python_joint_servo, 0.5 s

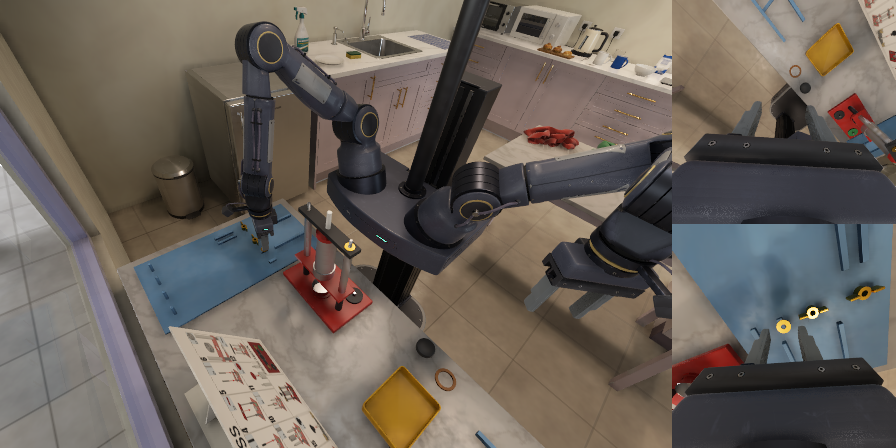R joints 2 49 -6 115 -48 20 60, 399 -216 46, 0 0 -100, -34 -94 0, 40. L joints -56 -39 -53 107 -50 99 43, 253 441 365, 0 0 -100, 65 -76 0, 63. Torso joints 590. Base. Camera 713 362 762, -53 -48 -70, -73 67 9
right.servo_j([0.036, 0.847, -0.113, 2.014, -0.843, 0.352, 1.043])
right.gripper.move(0.040)
left.servo_j([-0.983, -0.672, -0.932, 1.874, -0.880, 1.719, 0.758])
left.gripper.move(0.063)
torso.move(0.590)
base.move(0.000, 0.000, 0.000)

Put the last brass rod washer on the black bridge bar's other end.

right.servo_j([0.025, 0.884, -0.137, 2.005, -0.854, 0.321, 1.060])
left.servo_j([-0.984, -0.672, -0.933, 1.874, -0.880, 1.719, 0.758])
